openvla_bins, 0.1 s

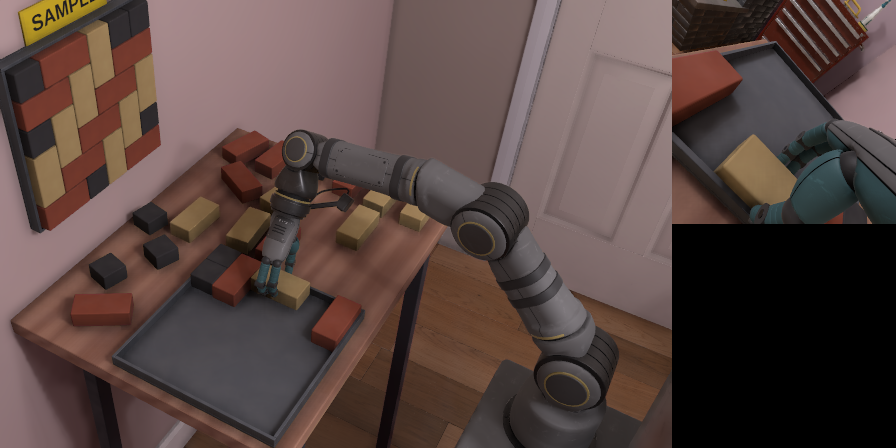R -92 92 1264, -5 74 67, -46 58 -68, 40, tips 13 12 105, 18 65 105, 3 65 105. Base. Camera 940, 7 -75 -66

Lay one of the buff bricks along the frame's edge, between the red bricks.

128 128 128 128 128 128 144 128 127 128 128 128 128 128 129 128 128 128 128
